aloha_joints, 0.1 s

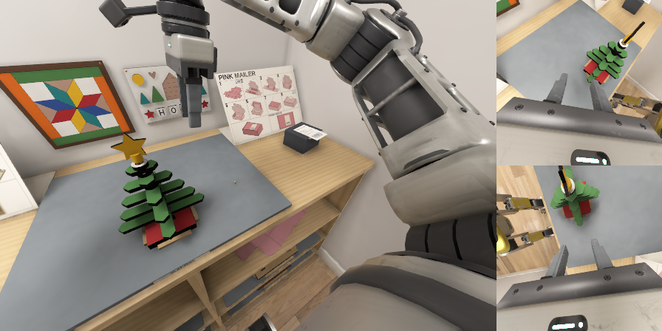R joints 113 33 -82 90 -65 102 -26, 431 -107 278, 0 16 -99, 100 -1 0, 44. L joints 92 69 -68 111 -68 68 -16, 451 196 249, 36 -62 -70, -87 -50 0, 44. Torso joints 370. Base. Head -31 39. Camera 113 -44 404, 66 -40 -63, -52 -86 0
[1.606, 1.212, -1.187, 1.943, -1.185, 1.190, -0.281, 0.40, 1.974, 0.578, -1.427, 1.571, -1.139, 1.779, -0.462, 0.40, 0.370, 0.000, 0.000, 0.000, -0.542, 0.686]

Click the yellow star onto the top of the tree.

[1.605, 1.212, -1.187, 1.943, -1.186, 1.190, -0.281, 0.40, 1.963, 0.671, -1.402, 1.590, -1.126, 1.795, -0.519, 0.40, 0.370, 0.000, 0.000, 0.000, -0.542, 0.686]
